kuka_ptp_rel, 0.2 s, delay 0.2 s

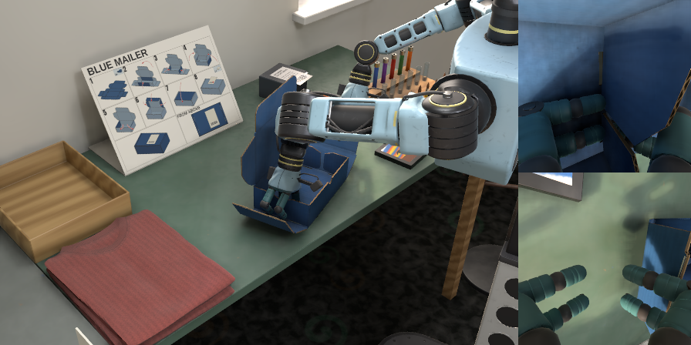R joints 72 65 -101 93 111 -53 -77, 442 -258 857, -2 47 -88, -2 88 47, 34, tips 19 -25 110, 19 25 110, -19 25 110, -19 -25 109. L joints 80 5 -126 70 83 -76 -17, 455 117 796, 0 42 -91, -1 91 42, 0, tips 19 9 108, 19 -7 105, -19 -7 105, -19 10 108. Torso joints 757. Base. Camera -128 1197 1807, 41 -70 -58, -86 -51 0

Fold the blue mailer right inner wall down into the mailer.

R: PTP_REL {A1 -2.42, A2 -4.29, A3 -0.70, A4 -1.55, A5 -1.80, A6 3.62, A7 2.31}
R: GRIP(33.4)
